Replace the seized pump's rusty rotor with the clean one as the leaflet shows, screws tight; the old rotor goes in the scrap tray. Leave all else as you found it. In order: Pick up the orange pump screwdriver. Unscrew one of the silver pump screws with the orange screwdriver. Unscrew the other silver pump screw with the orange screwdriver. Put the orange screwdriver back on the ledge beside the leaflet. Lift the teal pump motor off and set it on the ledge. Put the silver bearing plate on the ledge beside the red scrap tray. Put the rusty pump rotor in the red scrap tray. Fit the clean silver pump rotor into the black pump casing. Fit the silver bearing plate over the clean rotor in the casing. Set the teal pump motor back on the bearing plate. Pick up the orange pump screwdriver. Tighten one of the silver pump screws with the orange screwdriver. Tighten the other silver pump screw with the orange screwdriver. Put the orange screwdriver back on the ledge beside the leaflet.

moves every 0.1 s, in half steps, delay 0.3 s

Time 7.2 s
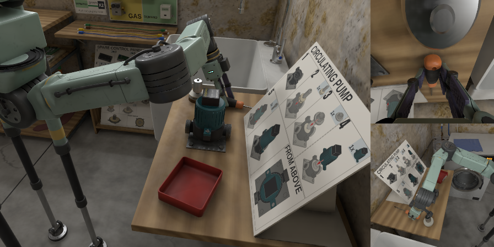C537 R537623450540591487531500595033e491562371

R496444525504524511500
R492442542509542517500
R487460551513556523500
R486470553515564522500
R487472546519564521500
R488468531523564519500
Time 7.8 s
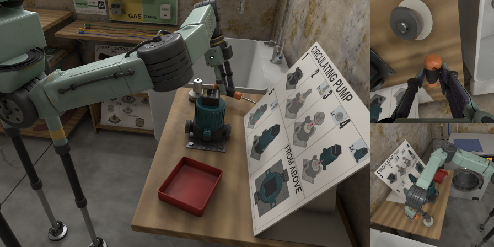C537 R535613458524596483556500583033e492559382

R489462517526566516500
R493458502527564514500
R496456489528564510500
R501458473529564508500
R501462463529562505500
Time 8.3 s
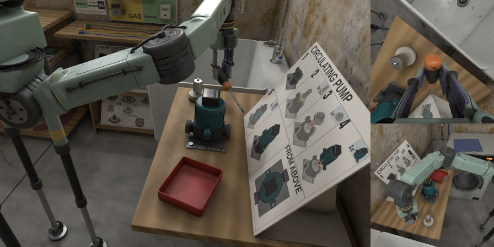C537 R532604465501600497592500538033e492560387

R502482458524550501500
R500502464517534501500
R500510477507518501500
hold
R500500500500500500500
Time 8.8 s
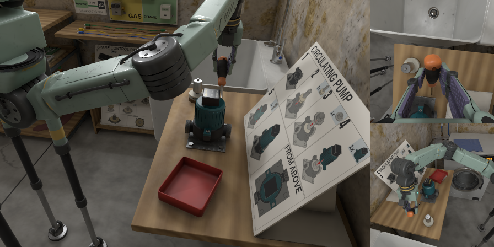C537 R532598456502598519600500491033e489560367

hold
hold
hold
hold
hold
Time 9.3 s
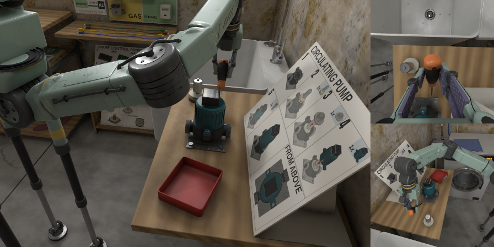C537 R532598455502598521599500488033e489560366

R507508491
R512516482500502500500
R509514476
R500500477498502499500
R496484476496502499500
R496476469490500503500
R495470461486500502500
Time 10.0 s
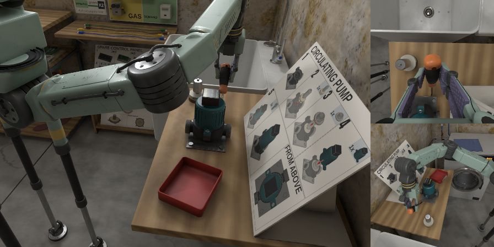C537 R534600452503598521599500487033e489561362

R496470456484500500500
R496470451484500500500
R497474449486498502500
R495480448486498502504
R495482448484500500500
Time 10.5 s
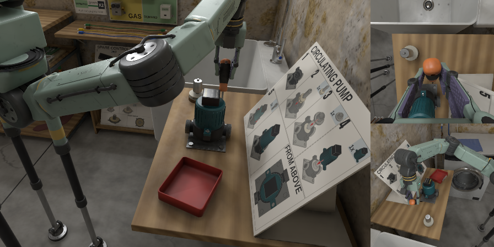C537 R532592443501599512599500487032e486556361

R494488447484500500500
R494492444486500502500
R493496441
R494500447494500501500
R496502463
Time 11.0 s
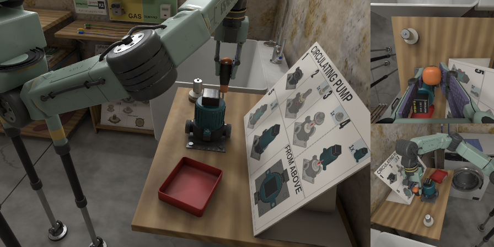C537 R530587430500600502599500487032e482551356

hold
R500504497498500503504
hold
hold
hold
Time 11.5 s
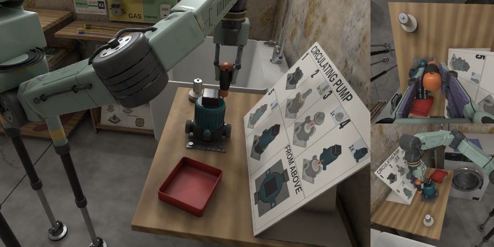C537 R530586423501600501599499487031e479551351

hold
R500484500
R499464502498506503490
R498456503499542502500
R496466505498580499500
R496480502498602499500e488474506
R496490499500612500500e496494499
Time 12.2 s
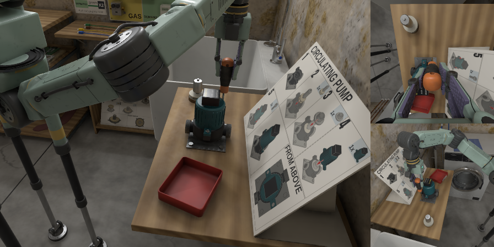C537 R529581423500600500597500476031e479547354

R496492499501612498500e497498498
R497490498500612500500e498500499
R495482496500614500500e496492502
R497478495500614500500e496492502
R494472495500614500500e492486501
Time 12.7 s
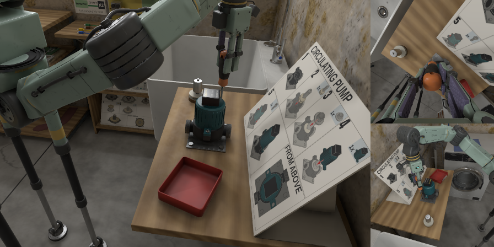C537 R528577423500600500526500404031e477544354

R490472497500612500500e493488502
R487474497500614500500e490486500
R485478496500616500500e491490498
R481482495500614500500e494494495
R477488497499612502500e491494493
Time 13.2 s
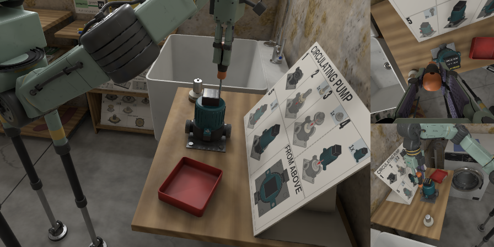C537 R526571422500600500439500421031e475541354

R478496498499604502500e483482492
R480504499500592500500e479478491
R487506500500556500500e486488492
R496504499500522500500
hold
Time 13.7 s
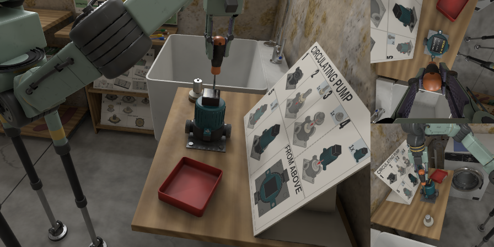C537 R521569421500600500400500503031e471538352

R500500500
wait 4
R502504494
R502508488
R500512490
R500512497
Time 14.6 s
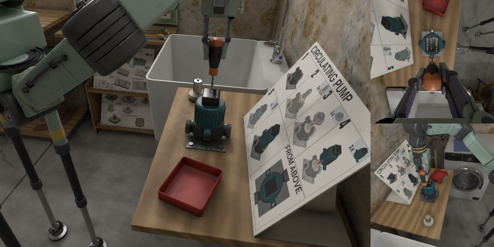C537 R521569421500600500401500513031e471537352

hold
hold
R503510500
hold
hold
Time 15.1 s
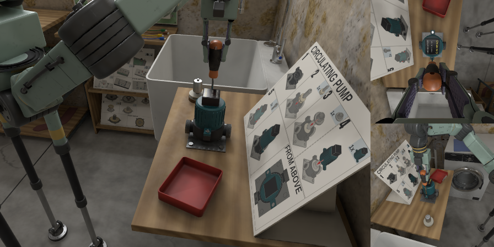C537 R520570420500600500401501513031e470538350

R502506501
R502502501
R500500500
R499500502
R497500500
R498500499
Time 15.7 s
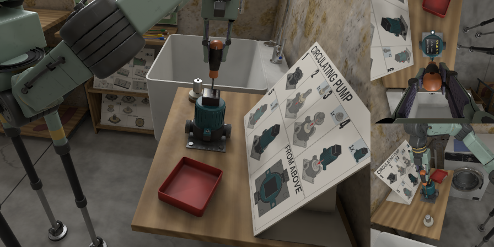C537 R521570420500600500401500513031e470538351

R501500496
R502500497
R504500501
hold
R502500504
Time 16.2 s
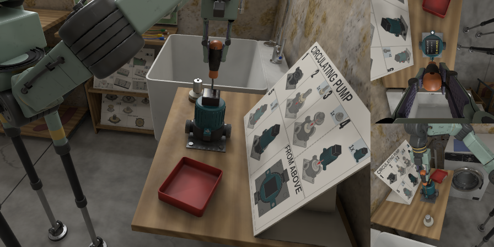C537 R521570419500600500401500513031e470538350

R500500503
R499500502
R497500500
R498504499
R500508497
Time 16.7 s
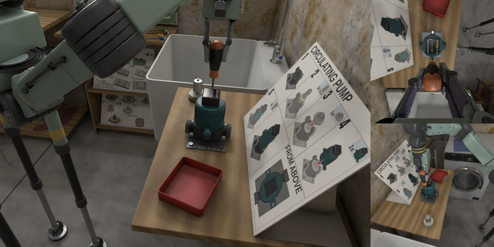C537 R521570420499600499401499513031e470538351

R501510498
R501506498
hold
hold
R503504500500452500500
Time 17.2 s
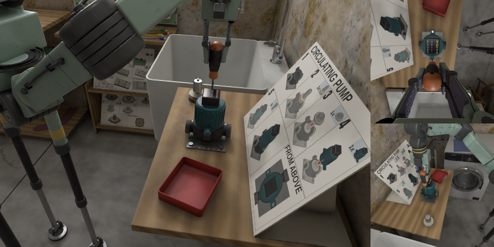C537 R521571420500600500401500513031e470538350

R504504501500404500500
R506504502498380499500e535546505
R506504502498378499500
R503504502500376500500
R503504502500378500500
R502504504500378500500e512518502
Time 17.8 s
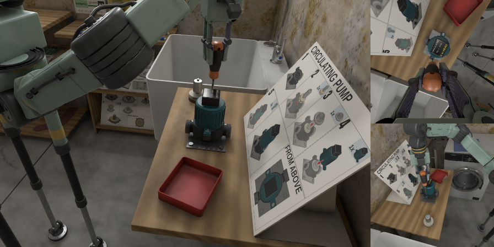C537 R521571420500600500413500451031e476546351

R502504504500376500500
R500504503500378500500e500500500
R500504503500376500500
R499504502502378501500e506514499
R499504502500378500500e507512501
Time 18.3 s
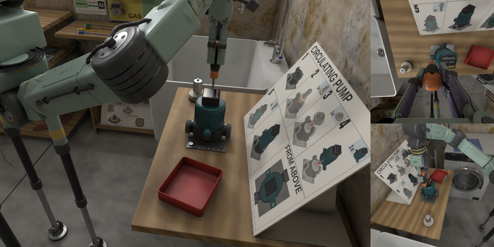C537 R522571421500600499503499400031e479550352

R497504500500376500500e501504498
R497504500500378500500e500502497
R498504499500376500500e500502497
R498504499499376502500e501504498
R500504497498378499500e500500500
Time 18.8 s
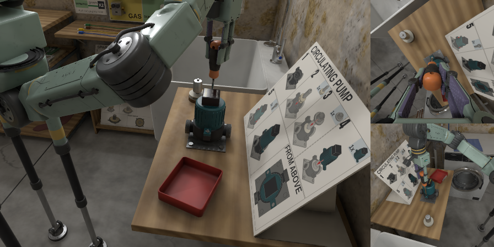C537 R521571421500600500589500455031e480552352

R501504498498378499500e498500499
R501504498498380499500e498498499
R501504498498378499500e498498499
R503504500498378499500e498500499
R504504498498384499500e498500499
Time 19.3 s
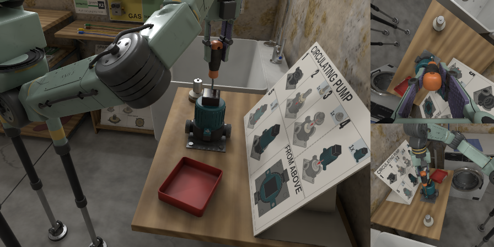C537 R521571421500600501581500559031e480552352

R503504500500426497500
hold
hold
R503504500500498500500
hold
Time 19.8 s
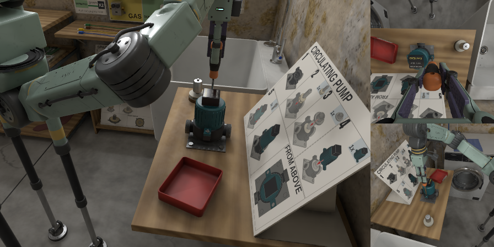C537 R521571421500600500508500600031e480552352

hold
R502498501
R502490501498508499500e492482501
R499490502500548497500e482470496
R497494500500592497500e475464493
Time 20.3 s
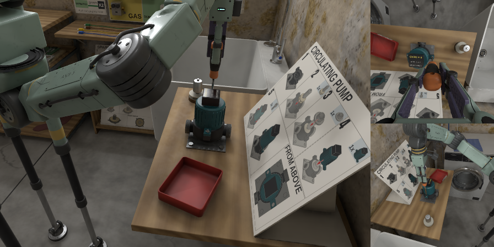C537 R521571421499600500507500600031e480552352

R497498500500618500500
R500498500500624500500
R502498501501622498500e481472498
R502500501501620498500e491486498
R502500501502620501500e500500500
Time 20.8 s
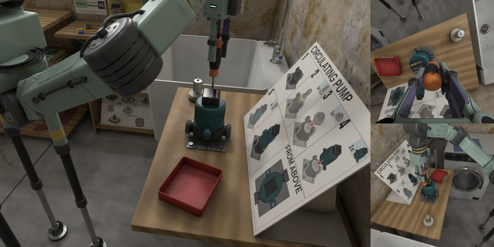C537 R521570421500600499574501567031e475543352

R502500501502622501500e497496500
R500500500500622500500e500500500
R501500498498620499500e497498500
R501500498500618500500e500500500
R501498498500622500500e500500500
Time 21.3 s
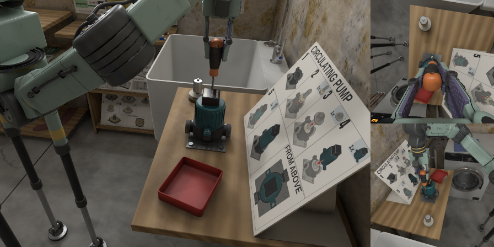C537 R521570421500600500597500476031e473541352

R500498500500620500500e500500500
R500500500500622500500e503504500
R501500498500620500500e501502498
R501500498500620500500e498498499
R501500498500622500500e500500500
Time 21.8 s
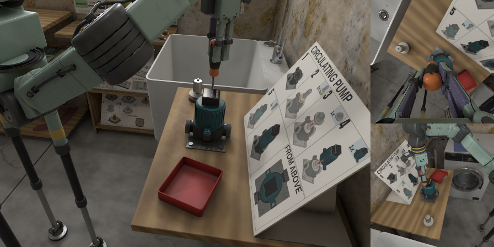C537 R521570421500600500525500403031e473541352

R498500499500622500500e497496500
R498500499500624500500e500500500
R498498499500622500500e497496500
R500498500500620500500e500498500
R498500499500614500500
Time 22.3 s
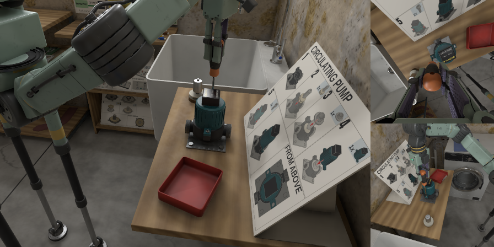C537 R521570421500600500419500441031e473541351

R498508499500572500500
R498512499500522500500
R500510500500456500500e517526498
R502506501500408500500
R503504502500382500500
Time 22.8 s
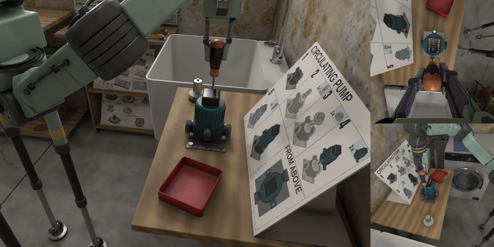C537 R521571421500600500401500512031e471539351

R502504501500378500500e520530501
R502504501502376501500
R502504501502378501500
R502504501500376500500e513520500
R500504500502376501500e507514498
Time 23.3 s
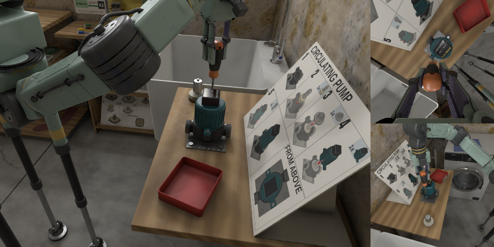C537 R521571421500600499425500433031e477547351

R500504500502374501500
R499504502500376500500e509516502
R499504502500380500500e503506500
R500504500500376500500e500502497
R500504500502374501500e500502497
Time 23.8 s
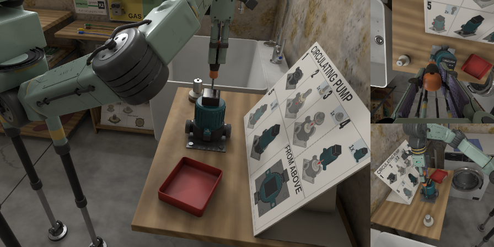C537 R521571421500600500534500406031e480551352

R500504500502378501500e500502497
R500504500500376500500e500504497
R500504500500378500500e500500500
R500504500500378500500e500500500
R500504500500378500500e500502497
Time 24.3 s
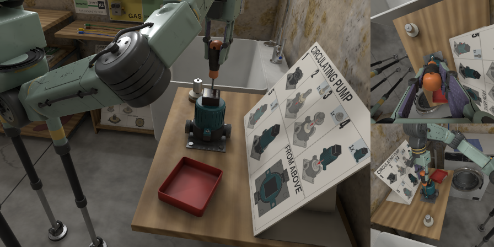C537 R521571421500600500597500477031e480551352

R500504500500376500500e501502498
R503504500500376500500e500500500
R503504500500378500500e500502500
R502504501500384500500e500502500
R500504500500422500500
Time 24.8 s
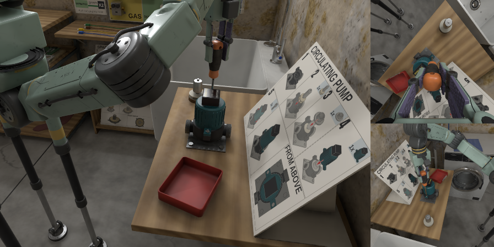C537 R521571421500600500567500575031e480551352

hold
R502504501501494498500
hold
R502504501
hold
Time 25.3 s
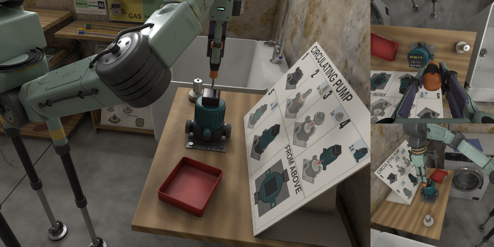C537 R521571421500600500507500600031e480552352

R502498501
R502492501500506500500e492484501
R500490500500546500500
R497492500500592497500
R497498500501618498500
R500500500500620500500
R502500501500620500500e482470501
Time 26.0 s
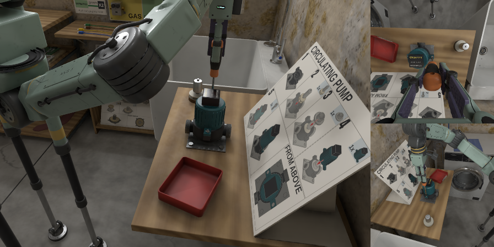C537 R521570421499600500529500596031e477547352

R502498501500622500500e489480501
R500498500500622500500e497496500
R501500498500622500500e497498500
R503500500500620500500e500502500
R502498501500622500500e498498499
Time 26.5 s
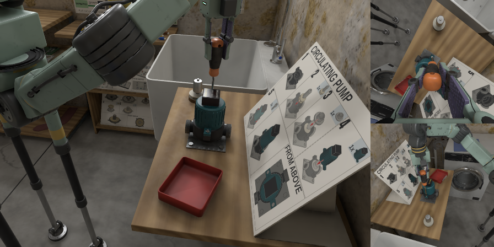C537 R521569421500600500598500520031e473541352

R500500500500620500500e500500500
R501500498500622500500e503504500
R501500498500622500500e500502500
R500498500500620500500e500500500
R500500500498624499500e500500500
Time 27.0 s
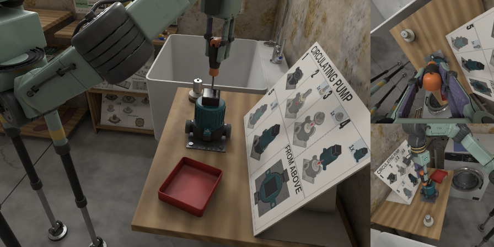C537 R521570421500600500555500416031e473541352

R500500500498620499500e498498499
R500500497500620500500e500500500
R500500497500622500500e496496499
R498500499500620500500e500500500
R500498500500622500500e498496499
